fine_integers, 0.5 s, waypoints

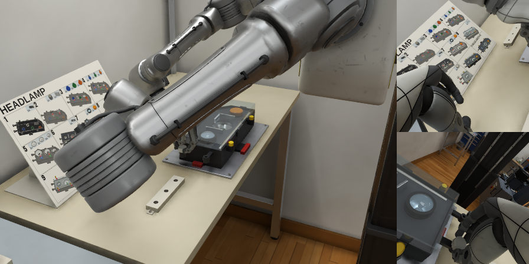R 470 -39 83, 0 0 -100, -100 10 0, 17, tips 16 33 134, 25 67 135, 7 66 134, -11 44 64. L 535 182 143, 0 0 -100, -88 48 0, 13, tips 16 -30 122, 18 -72 123, 7 -47 80, -11 -44 71. Base. Camera -32 906 694, 38 -80 -47, -90 -43 -1
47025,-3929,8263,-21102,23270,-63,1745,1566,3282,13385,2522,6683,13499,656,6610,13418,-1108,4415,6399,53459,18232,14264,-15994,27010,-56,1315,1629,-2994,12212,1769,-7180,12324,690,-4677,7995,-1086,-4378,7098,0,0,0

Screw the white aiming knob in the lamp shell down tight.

46953,-4078,8162,-5608,30922,-83,303,1568,4491,13083,2475,5945,13309,698,6330,13300,-1110,4609,6019,53439,18212,14280,-15823,27107,-44,1299,1585,-3019,12209,1781,-7206,12317,664,-4699,7942,-1084,-4382,7010,-57,-2,1
